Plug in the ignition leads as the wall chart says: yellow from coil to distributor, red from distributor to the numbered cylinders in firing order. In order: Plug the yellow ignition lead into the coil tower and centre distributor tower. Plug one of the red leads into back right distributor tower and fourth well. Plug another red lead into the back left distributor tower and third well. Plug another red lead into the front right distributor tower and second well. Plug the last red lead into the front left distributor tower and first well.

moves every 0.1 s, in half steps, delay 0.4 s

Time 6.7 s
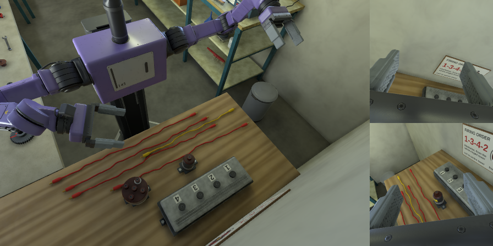C558 R464632325592538511510506401094e341644345 L594603391543531415416480450094e564649491

hold
hold
R511528505502510501460 L499518497502496501460
R526556507503522502460 L500540493502494501460
R547580496507534504460 L501562491502490504460
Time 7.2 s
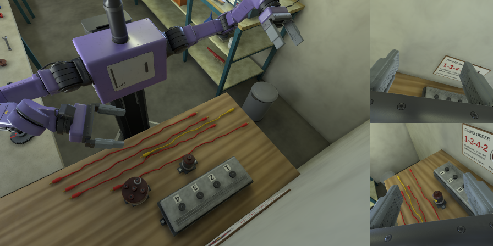C558 R464633325592538511510506401094e341644345 L594603391543531415416480450094e564649491

R560584478507540504463 L502572489502486504463
R567584464509544505500 L504580490504482505500
R564582460508546502500 L505586491506480506500
R557576464508546502500 L506588494505478508500
R549570474508546502500 L507590500505478508500
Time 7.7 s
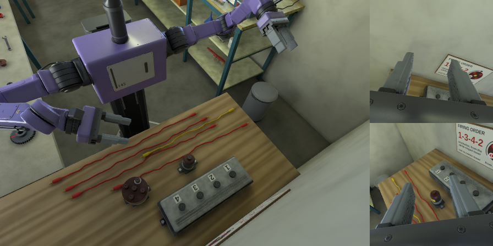C558 R468640325592539502499508400052e340645346 L593608390545532417417480448052e564652493

R541564483509546505500 L508590502505476508500
R533560492509548505500 L509592505507474507500
R526556500507548504500 L507590507507472507500
R521554504508548502500 L505590510508472510500
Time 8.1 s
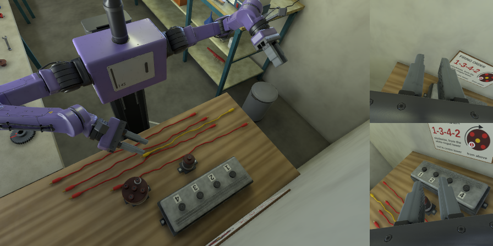C558 R479655319589542480472512405024e347637340 L594623388553536423425478438024e562657495

R514552511508546502500 L506588513506472509500
R511552516508546502500 L508586514506470509500
R508552521507546504500 L508584514506470509500
R504552524507548504500 L505582515508470510500
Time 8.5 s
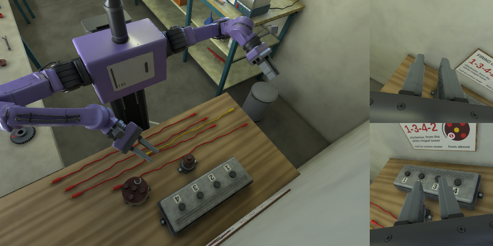C558 R486666317578546459447516417024e359630334 L596639389563541434436478426024e561660497

R498550529509548505500 L505582515508472510500
R493550538510548504500 L504580516508472510500
R486550550510546504500 L500578519506472509500
R479548557509546505500 L497574524506470509500
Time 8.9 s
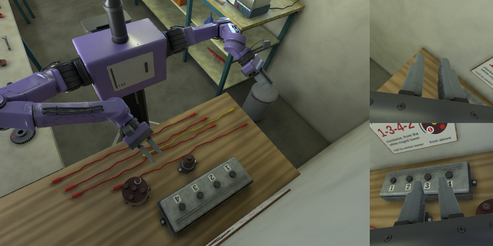C558 R488676319564550441426518435024e376623329 L597654391571547447452478415024e560661498

R474546566509546505500 L493574526506470509500
R470546573509546505500 L492574528506470509500
R467548576509546505500 L489574529507472507500
R470548573509546505500 L486572531509472508500
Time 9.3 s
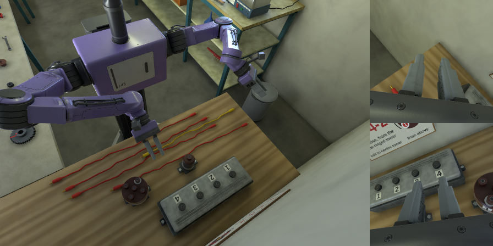C558 R487685326544554428410519460024e397617329 L598669394576553462468479407024e561659496

R473548563509546505500 L483570532508472510500
R480546551509546505500 L482570533508470510500
R488546539509546505500 L478570536506470509500
R495546532510546504500 L474570538506470509500
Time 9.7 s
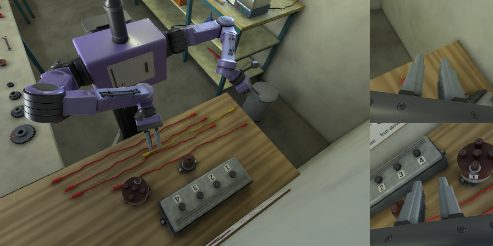C558 R482693338521559422402518487024e417616334 L597682399579558478487482403024e563657493

R499548525510546504500 L472568539506472509500
R501548522510546504500 L471568541508472510500
R502548520510546506500 L468568541508472510500
R502550520510546504500 L466570540508470510500
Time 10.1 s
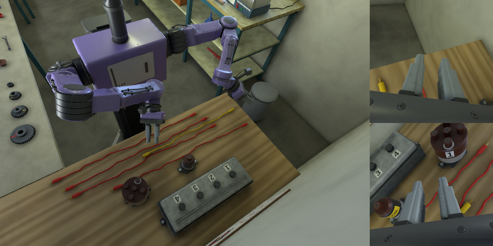C558 R478701348497563423402515516024e432622338 L594695404578563495505486401024e565655490

R500550519510546504500 L465570537506470509500
R500552519510546504500 L465572535506472509500
R500554519510544504500 L465570530506472509500
R500556519509544505500 L466570529506474509500
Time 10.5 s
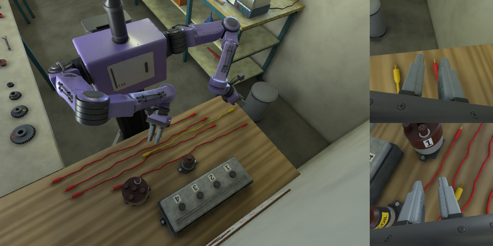C558 R478709352477567429409512540024e440631340 L589705411575566509520490403024e567654486

R500558519507542504500 L472566523505480508500
R500560516507540504500e509542505 L479562515504486505500e507514469
R500560512506530501500e508558502 L489552507
R502556508504518500500 L493544503
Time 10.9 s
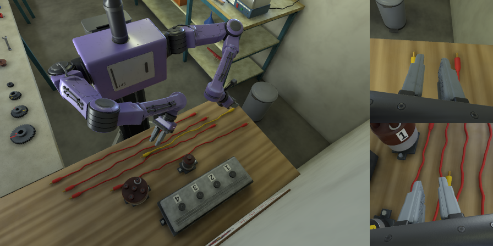C558 R479717355457569443424506565024e445641340 L583718417568569524538495407024e570653479

R501540505503508499500 L498526499
L498512499
hold
hold
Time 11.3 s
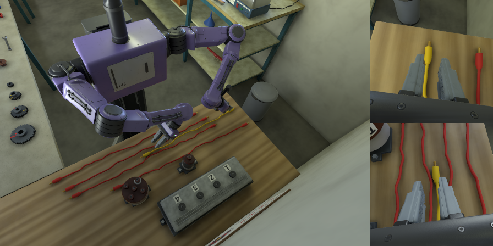C558 R479728358442570459443501582024e448651342 L579729421562570534548500413024e572655472

hold
R481500489500500500495 L514512508500496500500
R462504477 L527524517499494502500
R448514470 L538536523499492502500
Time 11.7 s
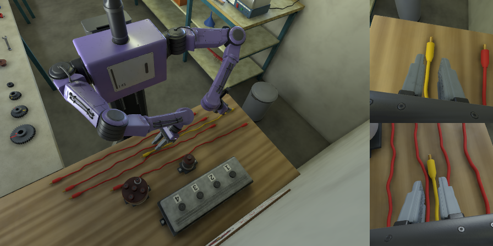C558 R479734359439571463448500585024e448656342 L578734421562570535549500413024e572656471

R448524470 L536538522500494500500
R458532477 L531538519500496500500
R469534481 L524536515
R478532489 L516532512
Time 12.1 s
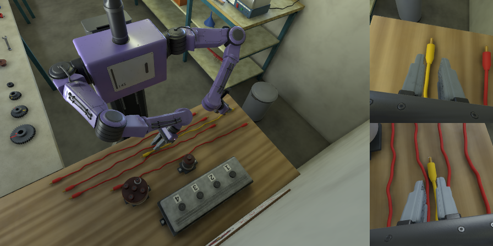C558 R476734357440571463448500585019e446656340 L580736422561571536550500414024e572656472

R485526493 L511526509
R487518502 L506516506
R490510508
R494508510 L503510502
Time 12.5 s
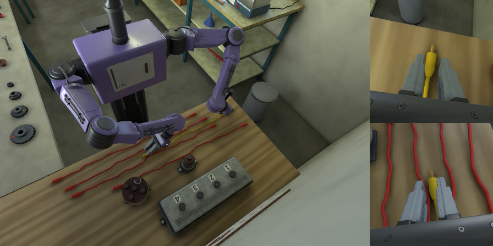C558 R469739353440571463448500585019e440659335 L586743426560571538553500415024e571658473

R498512511
R500516507
R501518503
hold
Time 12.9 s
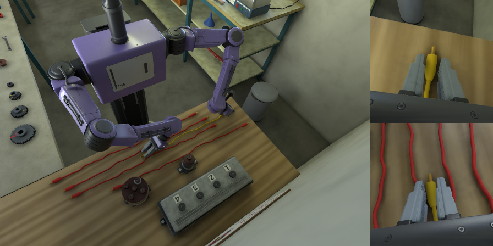C558 R466743353440571463448500585019e439661334 L587745426560571538553500415024e571659473

R503508499
hold
hold
R503504499501500498481 L503506502499500502476
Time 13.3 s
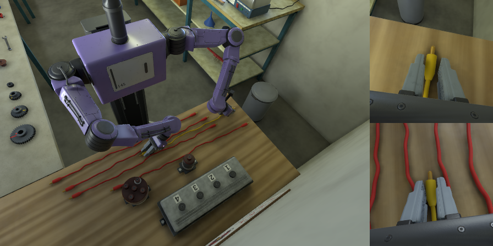C558 R465745354440571463448500585019e439663334 L587745426560571538553500415024e571659473

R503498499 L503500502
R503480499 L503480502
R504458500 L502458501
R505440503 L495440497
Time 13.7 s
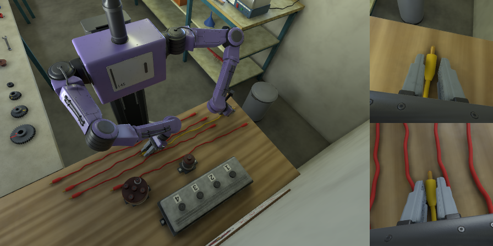C558 R465745354439570463448500585019e439663335 L587745426560571538553500415024e571659473

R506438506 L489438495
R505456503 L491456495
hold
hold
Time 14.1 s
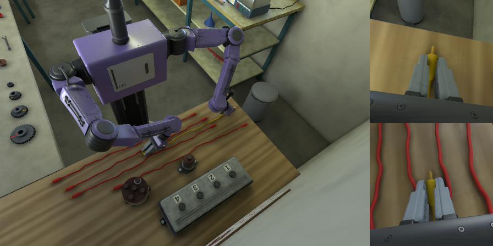C558 R466743354440571463448500585014e438661334 L588744427559571537553500415014e571658476

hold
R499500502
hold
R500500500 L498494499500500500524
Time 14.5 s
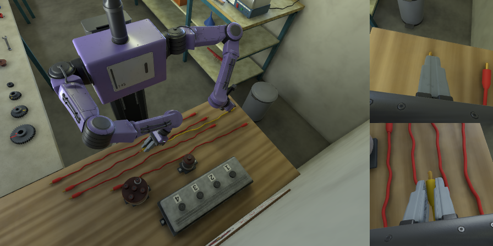C558 R467734355440571463448500585014e438655333 L586734426559571537553500415000e570657479

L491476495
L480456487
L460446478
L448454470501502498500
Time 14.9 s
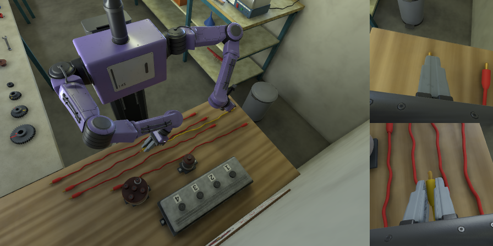C558 R467734355440571463448500585014e438655333 L586734426559571537553500415000e570657478

L449490469
L459526475
L478550486
L493550496
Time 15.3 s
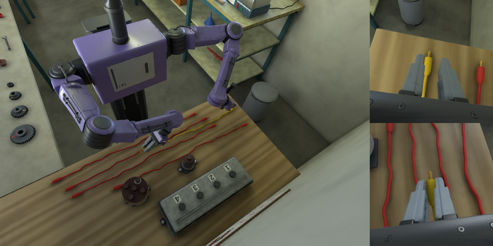C558 R467734355440571463448500585014e438655333 L583728424559571537553500415024e570655478

L499532502
L499514502
hold
hold
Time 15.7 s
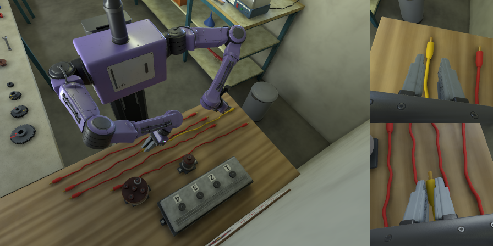C558 R467734354440571463448500585014e438655333 L576729419560571537552500415024e572655469

hold
L519508511
L536518522
L551530531500498500500
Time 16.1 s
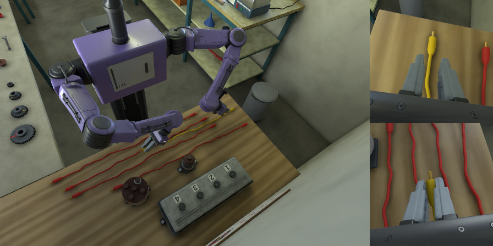C558 R467734355440571463448500585014e438655333 L575734420560571537552500415024e573656467

L551536531
L543538526
L532538520
L521534515
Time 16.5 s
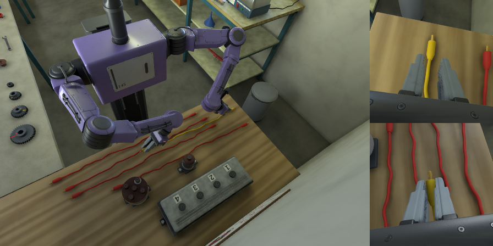C558 R467734354440571463448500585014e438655333 L579735422560571537553500415024e572656470

L514528511
L506518506
hold
hold
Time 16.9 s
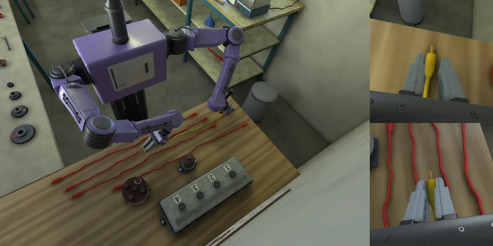C558 R467734354440571463448500585014e438655333 L587742426560571538553500415024e571658474

hold
hold
L500502500500500500476
hold
hold
